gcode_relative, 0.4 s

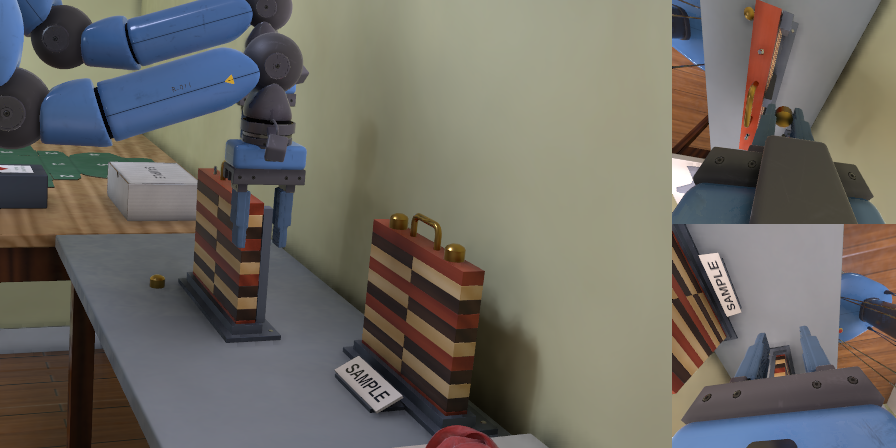R 489 -285 198, -1 0 -100, -100 0 1, 44. L 579 18 258, 1 0 -100, 99 11 1, 25. Base. Camera 85 -1489 520, 38 90 -23, 93 -37 9

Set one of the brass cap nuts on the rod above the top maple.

T2 G91 G1 X-33.4 Y-67.6 Z5.4 A0.1 B0.3 C26.9 S0.0
